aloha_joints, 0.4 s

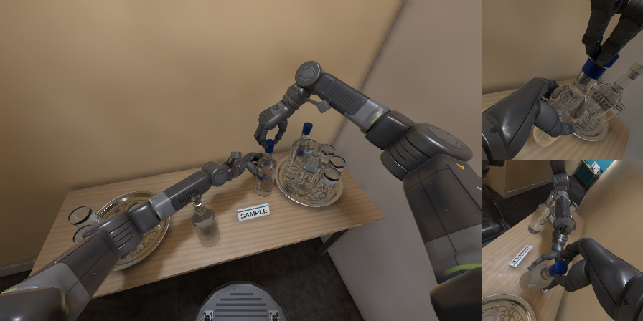R joints 82 25 -74 61 112 -86 -72, 531 -99 290, 0 0 -100, -30 95 0, 23, tips 14 28 124, 23 67 125, 5 66 125, -10 42 56, -22 42 51. L joints 42 17 -61 76 63 -21 51, 531 -102 151, -9 -88 -48, -99 11 -1, 65, tips 16 -6 125, 22 -86 125, 6 -86 125, -11 -86 121, -27 -83 109. Torso joints 348. Base. Head 0 47. Camera 76 0 698, 67 0 -74, 0 -100 0
[0.737, 0.295, -1.062, 1.331, 1.093, -0.364, 0.885, 0.68, 0.016, -0.006, 0.125, 0.022, -0.086, 0.125, 0.006, -0.086, 0.125, -0.011, -0.086, 0.121, -0.027, -0.083, 0.109, 1.438, 0.438, -1.287, 1.064, 1.963, -1.507, -1.260, 0.24, 0.014, 0.028, 0.124, 0.023, 0.067, 0.125, 0.005, 0.066, 0.125, -0.010, 0.042, 0.056, -0.022, 0.042, 0.051, 0.348, 0.000, 0.000, 0.000, -0.001, 0.821]

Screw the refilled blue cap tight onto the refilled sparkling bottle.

[0.733, 0.295, -1.073, 1.316, 1.106, -0.358, 0.868, 0.53, 0.014, -0.054, 0.113, 0.020, -0.059, 0.121, 0.006, -0.072, 0.124, -0.011, -0.078, 0.121, -0.027, -0.084, 0.109, 1.431, 0.653, -1.354, 1.502, 1.650, -1.078, -0.354, 0.09, 0.018, 0.061, 0.110, 0.021, 0.047, 0.119, 0.005, 0.050, 0.118, -0.010, 0.042, 0.056, -0.021, 0.041, 0.052, 0.348, 0.000, 0.000, 0.000, 0.000, 0.820]
